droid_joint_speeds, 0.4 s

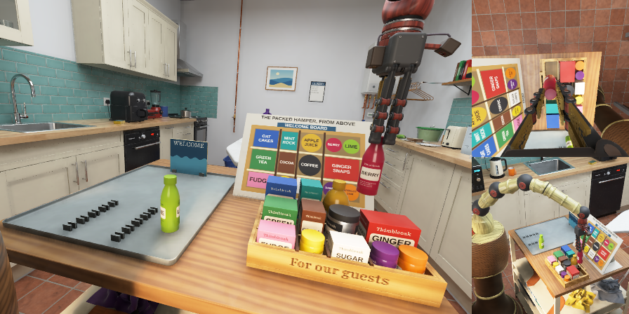R joints 46 43 14 60 1 63 -137, 561 -542 252, 1 1 -100, -100 -2 -1, 25. Torso joints 361. Base. Camera 39 -360 288, 95 22 -22, 24 -97 7

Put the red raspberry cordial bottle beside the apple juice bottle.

[0.00, 0.02, 0.02, 0.01, -0.02, -0.03, 0.00, 0.85, 0.000, 0.000, 0.000, 0.000]
